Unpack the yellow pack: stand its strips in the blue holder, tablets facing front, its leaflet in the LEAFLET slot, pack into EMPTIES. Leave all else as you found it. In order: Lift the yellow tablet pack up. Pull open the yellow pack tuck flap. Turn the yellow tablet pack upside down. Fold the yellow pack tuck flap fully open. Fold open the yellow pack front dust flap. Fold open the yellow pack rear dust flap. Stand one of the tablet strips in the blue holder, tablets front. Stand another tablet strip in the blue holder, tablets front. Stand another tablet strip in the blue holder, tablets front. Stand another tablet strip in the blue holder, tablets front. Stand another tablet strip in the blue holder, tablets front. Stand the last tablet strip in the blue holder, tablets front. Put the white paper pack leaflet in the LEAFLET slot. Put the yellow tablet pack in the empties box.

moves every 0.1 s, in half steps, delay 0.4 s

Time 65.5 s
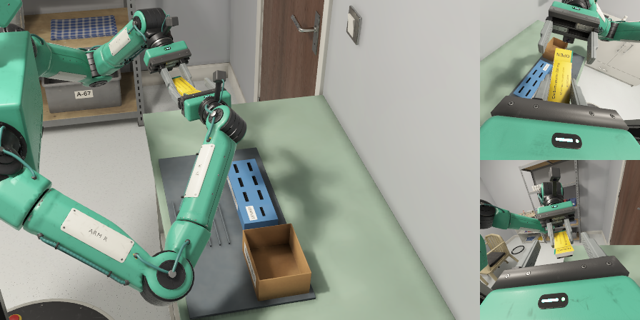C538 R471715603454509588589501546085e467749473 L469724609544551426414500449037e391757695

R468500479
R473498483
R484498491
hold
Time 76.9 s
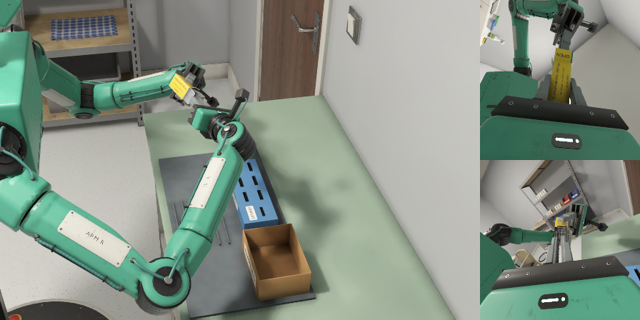C538 R475722597451508587580542542006e467747469 L468722610499456410556426536036e384776680

R501488496498508499500 L500498500469510566500
R500488497498508499500 L500500500469510566500
R498490499500508500500 L500500500469510562500
R501492498500506500500 L500500500474510555500
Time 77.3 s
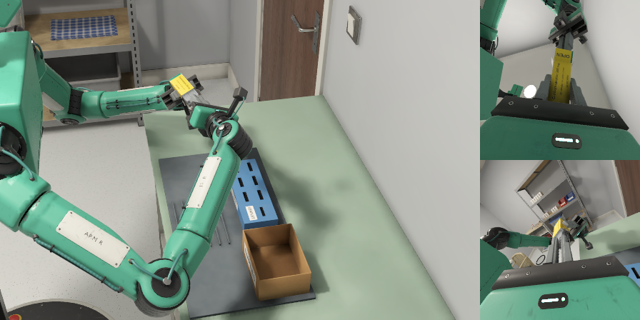C538 R476720597456509589583542537007e466746467 L469722610518438423586471543036e374781678

L501498498483508540500
L500498500489506524500
L500498500494502511500
R497498498
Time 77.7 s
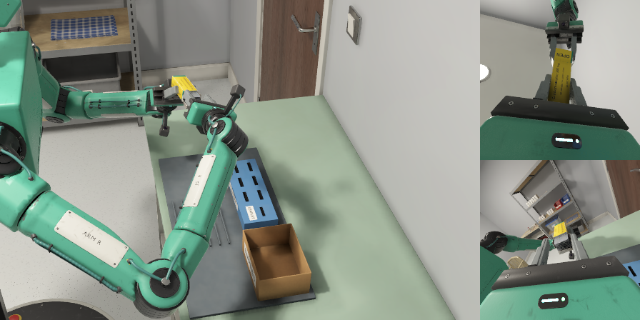C538 R476718597462509592585542531044e467744464 L469722611542437435590524536036e363781680

L497498498
hold
L497498498500500500500
hold
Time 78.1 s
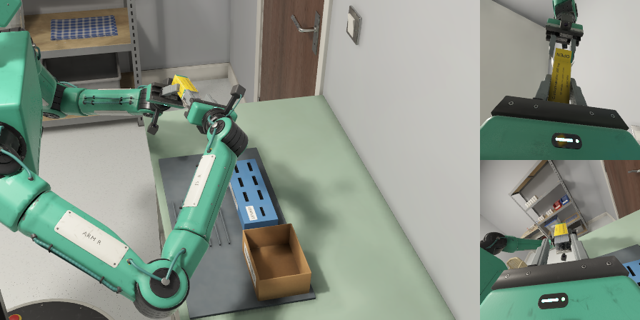C538 R477718597462510592585542531044e467743464 L470722611550440438586541530036e360778683

R497498500
R496500505
R494500511501500498500
R494502515
R493502517501500498500
R493502512502498497500
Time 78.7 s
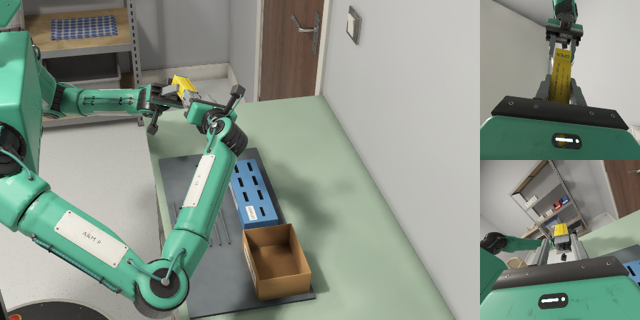C538 R476718597462510592585542531044e467743464 L470722611550440438586541530036e360779682

R495500506
hold
R498498499500502500488
hold
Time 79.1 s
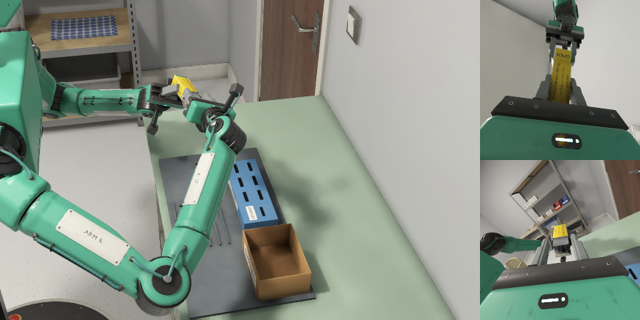C538 R476719599462509592586541531044e467744466 L470722611550440438586541530036e360779682

hold
hold
R502496491
R506494482
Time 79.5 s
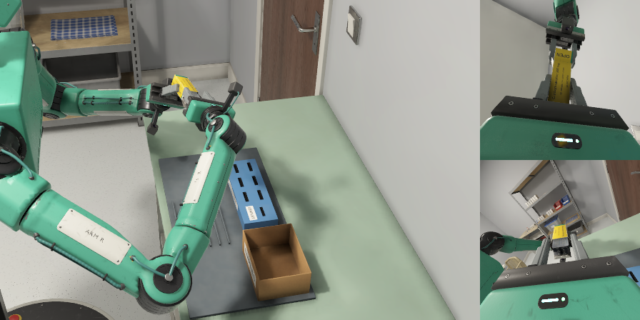C538 R475719601462509592586540532034e467744467 L470722611550440438586541530036e360779682

R513492465
R522490444
R528488429498500499500
R530484425497502500500
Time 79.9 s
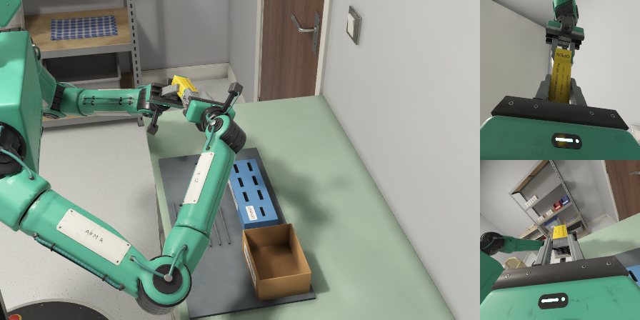C538 R476719600462509592586540532034e467744467 L470722611550440438586541530036e360779682

R528480441488508503497
R521476465475516507500
R516476495460526510500
R517486520451534513500
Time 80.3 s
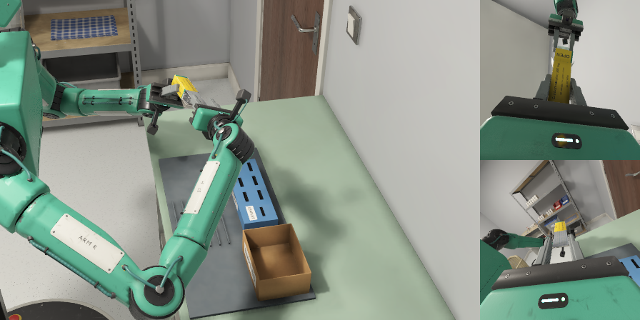C538 R480717590462510592586540532034e465744459 L470722611550440438586541530036e360779682

R526506539445538514500
R538532550444540516500
R549558558443540517500
R553584564443540517500
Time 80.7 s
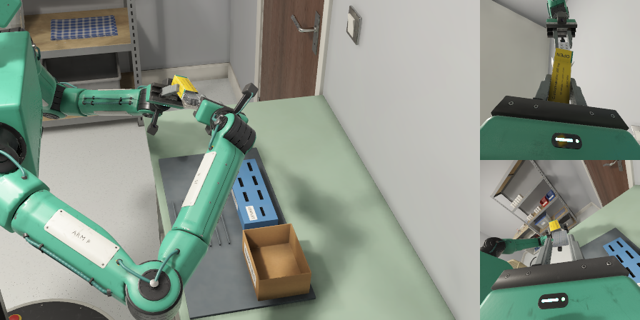C538 R486713582472524593586548514034e466731450 L470722610550440438586541530036e360779682

R555606568444540516500
R556620569442540514500
R555624568441540516500
R549624566441542516500
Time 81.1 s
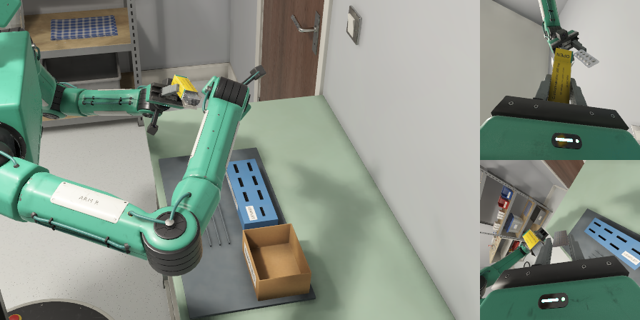C538 R496722594494563577576553462034e475706459 L470722610550440438586541530036e360779682

R538616560444540516500
R528598550445538514500
R517574537453534513500
R505552526464526511500
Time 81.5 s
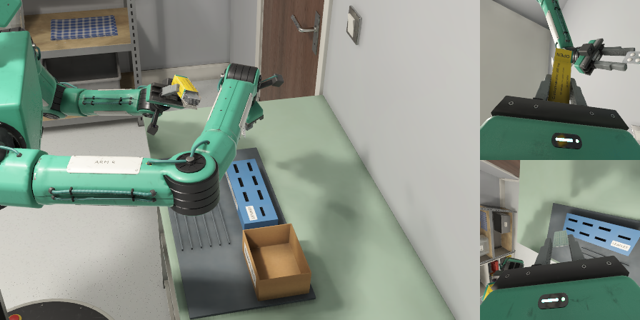C538 R507744606503587549557539427034e482697489 L470722610550440438586541530036e360779682

R499532512478516506500
R494514501490506503500
hold
R497500498
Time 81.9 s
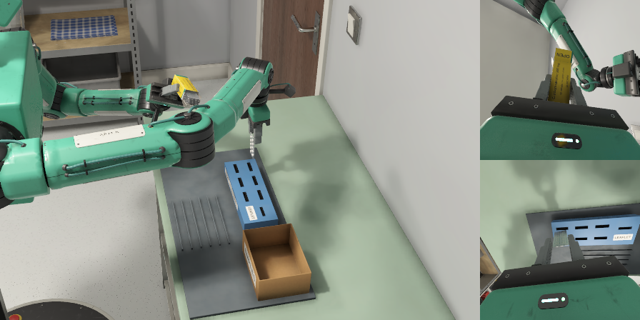C538 R515766618502600507528506404034e478699525 L470722611550440438586541530036e360779682

L498498499
hold
R496498499
hold
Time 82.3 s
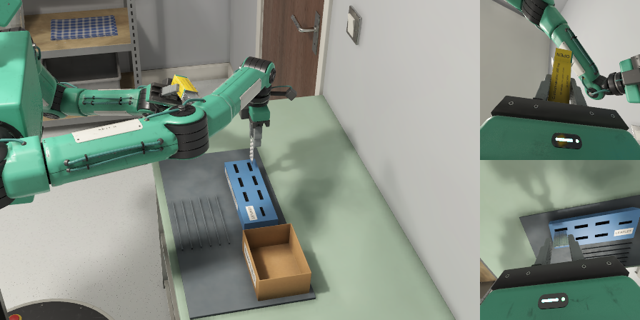C538 R515769618500600500523500403034e474701535 L470722610550440438586541530036e360779682

hold
hold
hold
R498502493
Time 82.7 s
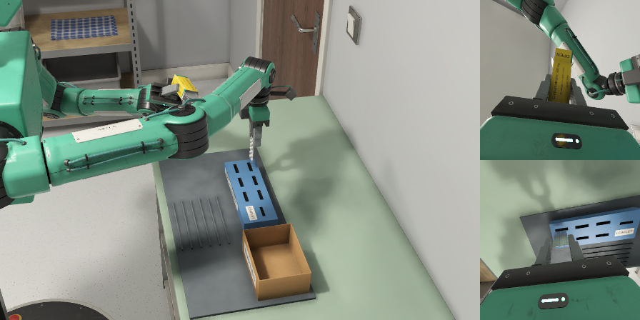C538 R515769619500600500523500403034e474701535 L470722611550440438586541530036e360779682

R497510490
R497522490
R499530494
R498534496
R497532498
R497524498
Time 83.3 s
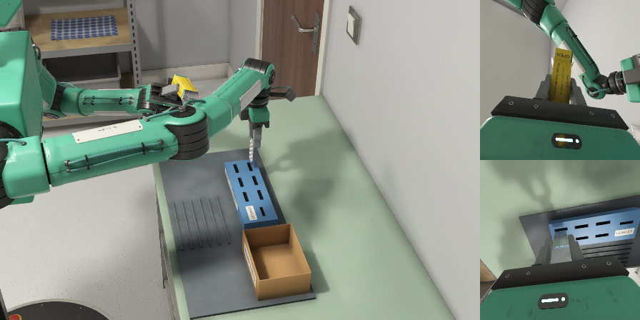C538 R515770618500600500523500403034e474702534 L470722611550440438586541530036e360779682

R500514497
R500506497
hold
hold
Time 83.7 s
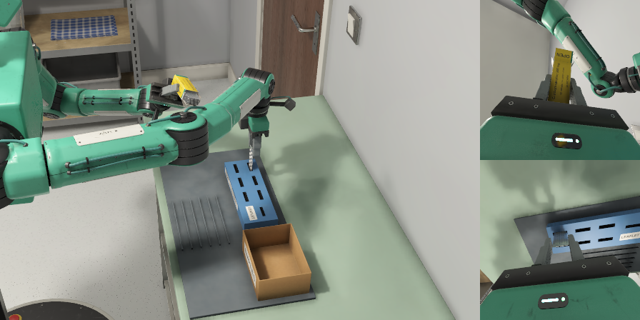C538 R514778618500600500523500403034e474706535 L470722611550440438586541530036e360779682

hold
R497496498500500500511
hold
hold
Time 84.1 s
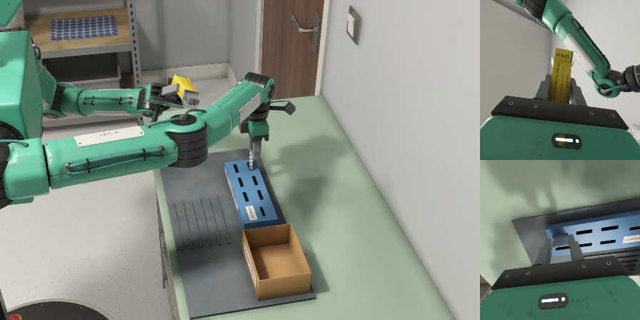C538 R515780618500600500523500403034e474707535 L470722611550440438586541530036e360779682

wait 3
R498490496
R498476496
R494456491507496498500
R486436485519488494500
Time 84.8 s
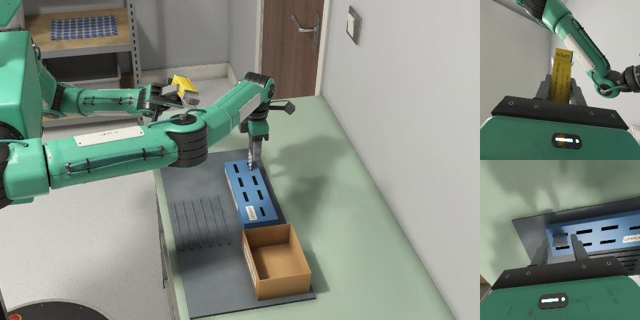C538 R514780618500600500523500403045e474707535 L470722611550440438586541530036e360779682

R477424471532478491500
R465420457544470488500
R453416446552464486500
R443404436558460486500e509498320
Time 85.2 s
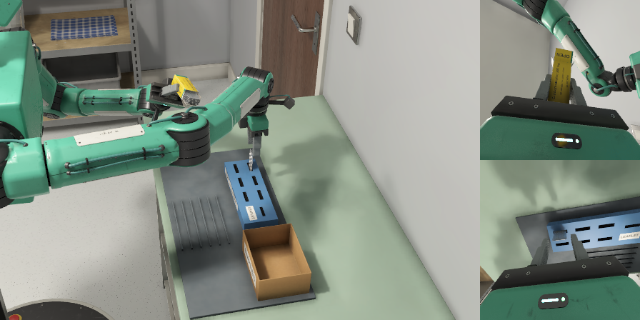C538 R514774617501600503526503403045e475704532 L470722611550440438586541530036e360779682

R436394428558460486500e491508320 Le504504495
R433390423558460486500e476526331
R433394426558460486500e464546347
R438394429559460484500e455552365
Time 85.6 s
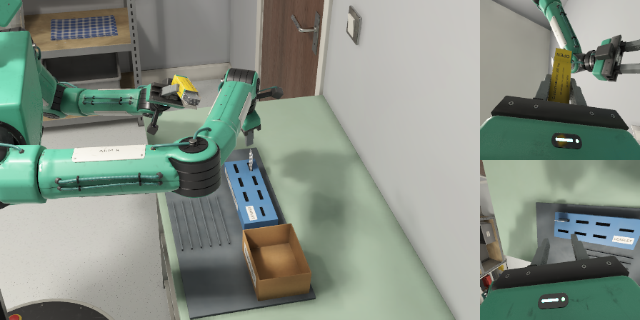C538 R506757608505593536548530418045e482698502 L470722611550440438586541530036e360779682

R441408434558458486500
R452422444558458486500
R465444464559460484500
R474466488559460484500
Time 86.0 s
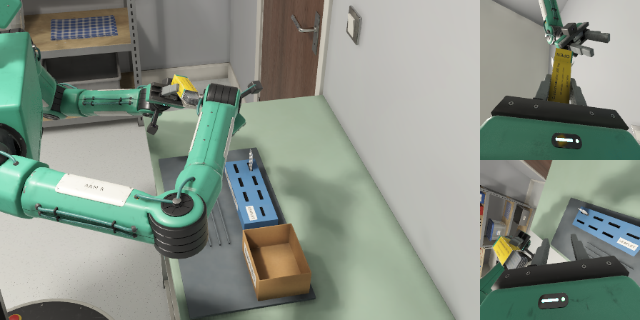C538 R492734593498569572572551453045e477702466 L470722611550440438586541530036e360779682

R477484518555464486500
R474498553547470490500
R469506572533478492500
R468506573518488496500
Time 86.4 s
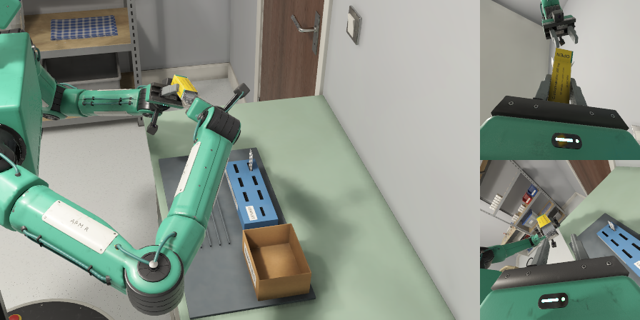C538 R483719583479536591586551499045e468718447 L470722610550440438586541530036e360780682

R472504554
R483502530
R493500510
hold
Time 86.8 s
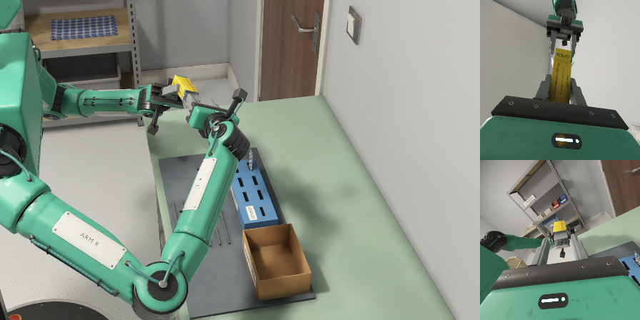C538 R477719595462510592586541531045e467741459 L470722611550440438586541530036e360780682

R498498499
hold
hold
hold
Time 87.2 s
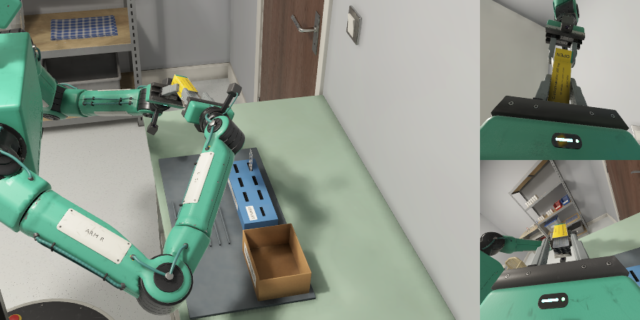C538 R475720601462509592586540532045e468743466 L470722611550440438586541530036e360780682

hold
R498498499
hold
hold
R498500499500500500487
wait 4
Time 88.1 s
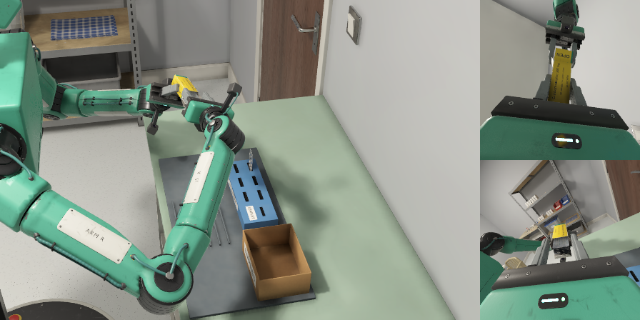C538 R475720601462509592586540532041e468743466 L470722611550440438586541530036e360780682

R503494490
R509490477
R519488454
R526490435
R530486425
R529482427496502502500
